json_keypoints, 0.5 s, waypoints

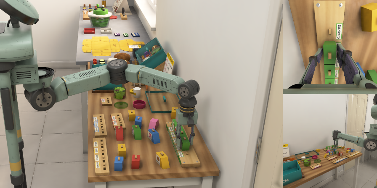R 817 -213 51, 0 0 -100, -99 15 0, 43. Base. Camera 218 -1609 926, 25 88 -40, 96 -26 3
{"arm": {"points": [817.3, -213.1, 171.4, 848.5, -217.9, 51.4, 786.2, -208.6, 51.3]}, "base": [0.0, 0.0, 0.000]}

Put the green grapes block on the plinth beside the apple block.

{"arm": {"points": [816.1, -211.5, 205.1, 847.2, -216.0, 85.1, 784.9, -206.7, 85.1]}, "base": [0.1, 0.1, 0.000]}
